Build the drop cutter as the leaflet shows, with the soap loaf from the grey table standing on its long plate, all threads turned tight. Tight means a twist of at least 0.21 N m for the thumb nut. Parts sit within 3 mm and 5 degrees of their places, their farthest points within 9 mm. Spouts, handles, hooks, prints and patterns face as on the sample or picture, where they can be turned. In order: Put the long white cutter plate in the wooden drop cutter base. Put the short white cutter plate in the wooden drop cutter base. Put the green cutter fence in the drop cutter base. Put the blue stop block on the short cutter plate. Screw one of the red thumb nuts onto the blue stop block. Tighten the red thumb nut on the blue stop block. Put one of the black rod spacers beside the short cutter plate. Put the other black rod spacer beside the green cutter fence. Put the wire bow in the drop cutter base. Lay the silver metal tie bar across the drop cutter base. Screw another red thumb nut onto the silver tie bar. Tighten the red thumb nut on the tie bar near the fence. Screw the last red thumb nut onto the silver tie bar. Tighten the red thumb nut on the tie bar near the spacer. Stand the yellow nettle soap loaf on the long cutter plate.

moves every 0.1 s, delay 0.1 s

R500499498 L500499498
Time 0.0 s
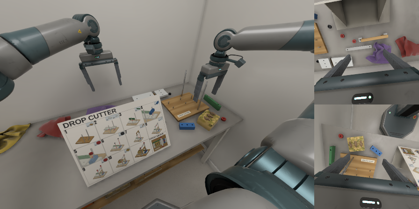C540 R567585369500600500411500454128e634510316 L434575378500600500411500454128e403525300

R500497498 L500497498
R500493498e498494502 L500493498e503496502
R500486499e498487502 L500487498e503489502
R499479499e498479502 L499479498e503481502
R499472498e498474502 L499472498e504476502
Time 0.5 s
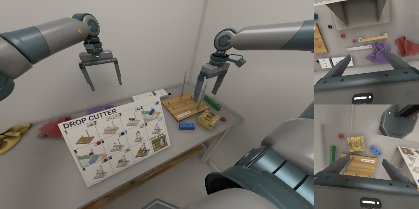C540 R567585369500600500411500454128e634509316 L435575378500600500411500454128e403524300

R499467498e498470501 L499467498e505472502
R500465498e498469501 L500466498e505471502
R500467499e498469501 L500468498e504471502
R500469499e498470502 L500469499e504472502
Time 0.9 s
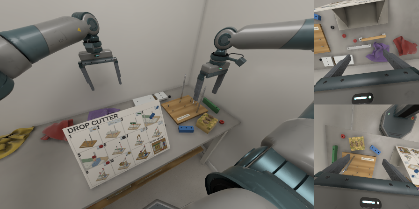C540 R567584369500600500411500454128e633508316 L434574378500600500411500454128e404523300

R500469499e498470502 L499470499e503472502
R499469498e498470502 L499469499e503472502
R499469498e498470502 L500469498e503471502
R499470498e499471502 L500470498e503472502
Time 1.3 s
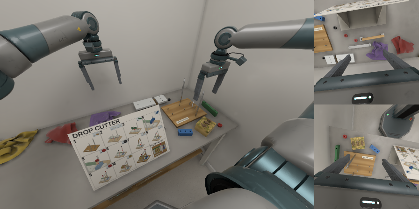C540 R567584369500600500411500454128e633508316 L434573378500600500411500454128e404523300

R500471498e499471502 L500471498e503472502
R500469498e498470502 L499470498e503472502
R500469498e498470502 L499470498e503472502
R500469498e498470502 L499469498e503472502
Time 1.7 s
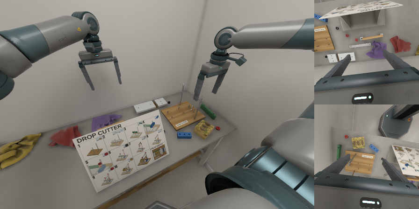C540 R567584369500600500411500454128e634509316 L435574378500600500411500454128e404524300

R499470498e498470502 L500470498e503472502
R499470498e498470502 L500470498e503472502
R500470499e498470503 L500471498e503472502
R500472499e499471503 L500473498e502473502
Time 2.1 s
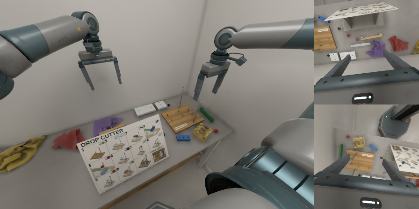C540 R567584369500600500411500454128e634509316 L434574378500600500411500454128e404524300

R500477499e499474504 L499477498e501477502
R499484498 L499484498e502484502
hold
R500496498
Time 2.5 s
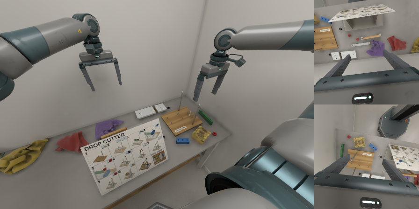C540 R567585369500600500411500454128e634510316 L434575378500600500411500454128e403525300

hold
hold
hold
hold
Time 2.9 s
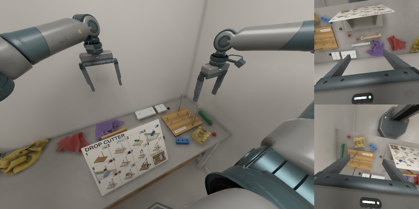C540 R567586369500600500411500454128e634510316 L434575378500600500411500454128e403525300

B500500501
B506500510
B516499526
B527499544
B534499555
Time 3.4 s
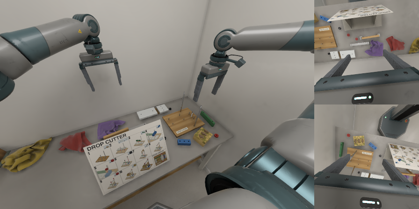C540 R566585370499600500411500454128e629510322 L434574379499600500411500454128e399525302

B535499556
B530499548
B520500533
hold
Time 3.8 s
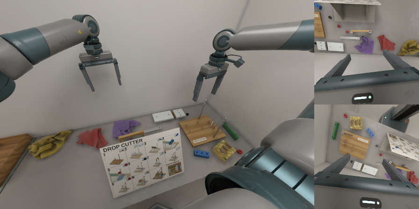C540 R568586368501600499411500454128e634510315 L435576377501600499411500454128e403524297

hold
hold
hold
hold
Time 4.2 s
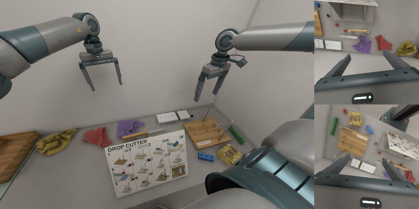C540 R568585369500600500411500454128e634511316 L435574377500600500411500454128e402524300

hold
hold
hold
hold
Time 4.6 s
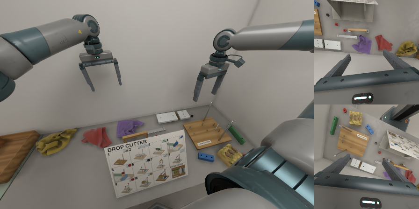C540 R567586369500600499411500454128e634509315 L434576378500600499411500454128e404525299

hold
hold
hold
hold
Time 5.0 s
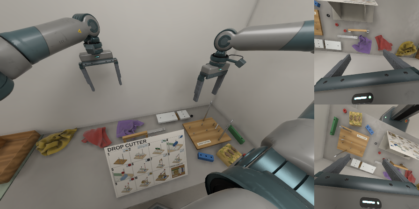C540 R567585369500600500411500454128e633510316 L434575378500600500411500454128e403525300

L489499491
L478498482
L463498472
L452498465
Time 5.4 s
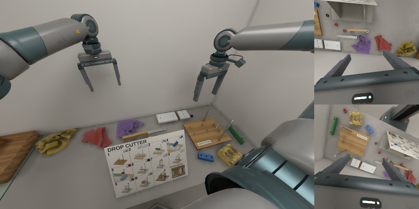C540 R567586369500600500411500454128e634510316 L431575375500600500411500454128e397525296

L445499461
L445500461
L452500465
L463499472
